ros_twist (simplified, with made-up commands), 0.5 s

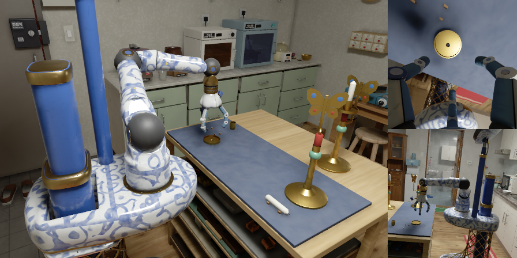R 392 279 897, 3 -2 -100, 16 -99 2, 98, tips 0 -57 146, 49 29 147, -49 29 147. Base. Camera -70 -757 1410, 31 85 -43, 94 -34 2

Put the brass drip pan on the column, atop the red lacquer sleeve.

twist: {linear: {x: 0.036, y: 0.053, z: -0.062}, angular: {x: -0.01, y: 0.05, z: 0.03}}
gripper: {position: 0.099}
thumb: {thumb_x: 0.000, thumb_y: 0.000, thumb_z: 0.000}
index: {index_x: 0.000, index_y: 0.000, index_z: 0.000}
middle: {middle_x: 0.000, middle_y: 0.000, middle_z: 0.000}
cmd_vel: {linear: {x: 0.000, y: 0.000}, angular: {z: 0.000}}
